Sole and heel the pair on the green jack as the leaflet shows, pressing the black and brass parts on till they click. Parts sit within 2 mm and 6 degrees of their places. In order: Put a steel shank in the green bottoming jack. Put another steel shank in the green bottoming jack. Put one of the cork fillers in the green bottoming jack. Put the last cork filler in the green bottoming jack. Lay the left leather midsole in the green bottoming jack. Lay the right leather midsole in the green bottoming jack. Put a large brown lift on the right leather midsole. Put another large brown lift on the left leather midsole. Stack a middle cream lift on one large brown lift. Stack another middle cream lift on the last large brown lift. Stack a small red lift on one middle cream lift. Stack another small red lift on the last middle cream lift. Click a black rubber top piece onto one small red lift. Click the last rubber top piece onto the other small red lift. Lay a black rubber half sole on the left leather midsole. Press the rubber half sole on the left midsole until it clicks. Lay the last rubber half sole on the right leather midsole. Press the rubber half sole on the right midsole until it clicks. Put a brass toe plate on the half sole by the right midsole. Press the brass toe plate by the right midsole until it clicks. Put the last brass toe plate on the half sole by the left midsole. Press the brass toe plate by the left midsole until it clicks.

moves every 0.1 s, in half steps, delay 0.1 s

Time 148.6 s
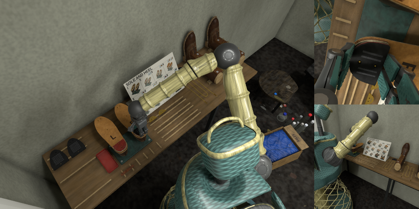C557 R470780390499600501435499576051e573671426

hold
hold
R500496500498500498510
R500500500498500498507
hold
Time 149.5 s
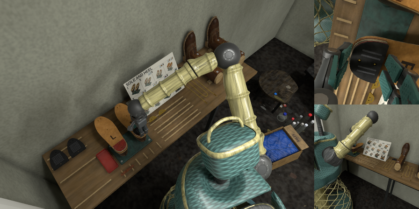C557 R471777391500600500437500578058e575670426

R517458521500528500500e534476491
R528472539500534500500e544478492
R540488554500538498500e550484498
R547502566500538498500e554490504
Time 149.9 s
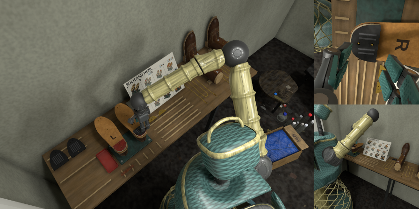C557 R476771398500600500457500590058e584666425

R551510572500538500500e556494508
R553514572500538500500e556496508
R553516572500538500500e552498506
R551518574500538500500e548498504
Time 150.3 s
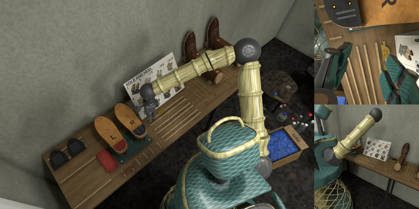C557 R486773412500600499481500598058e593665426

R549516574500540500500e546498502
R549516572502540498500e542500502
R549516572502538498500
R549516572500538500500
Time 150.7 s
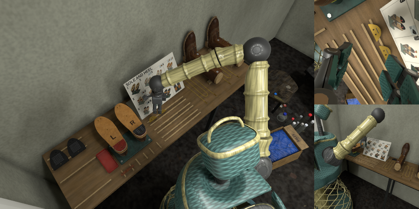C557 R497777428500600500511500599058e604666427

R549514570500538500500
R549514570502538500500e536504502
R549514570502538498500e534506505
R549514572500538498500
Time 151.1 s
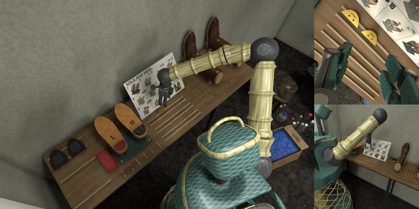C557 R508780443499600500539501592058e612666428

R549512572500538500500
R549512572502538500500
R551512572502540500500e528506501
R551512570500540498500e526510505
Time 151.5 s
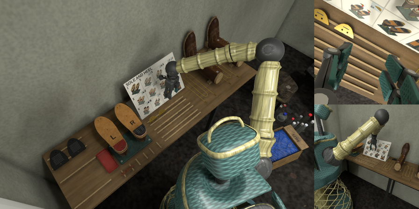C557 R520783461499600500566501575058e621668429

R551512572500538498500e524508503
R551510572502538500500e522506503
R553508572502538500500e522508503
R553508572500538500500e518508503
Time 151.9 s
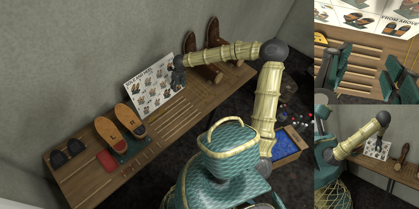C557 R532786476500600500585500553058e626670430

R553510572500538500500e516510503
R553508574502538500500e514510505
R555506574502538498500e512512505
R551508574500538498500e506514510
